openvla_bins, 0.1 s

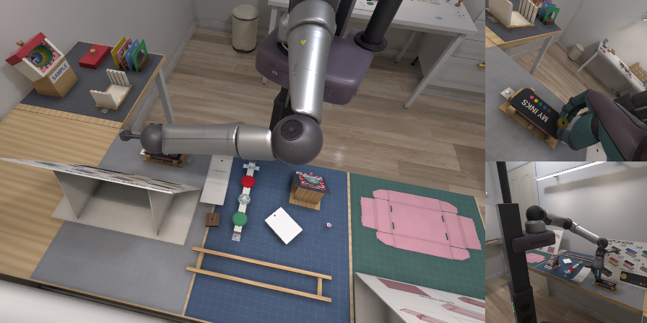R -226 -38 885, -4 55 83, 11 -83 55, 16, tips 15 32 124, 24 63 125, 6 62 125, -10 43 56, -22 42 51. Base. Camera 1644, 4 -55 -83

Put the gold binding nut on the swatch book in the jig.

128 128 129 128 128 128 2 128 128 128 128 128 128 128 128 128 128 128 128 128 128 128 128 128 128
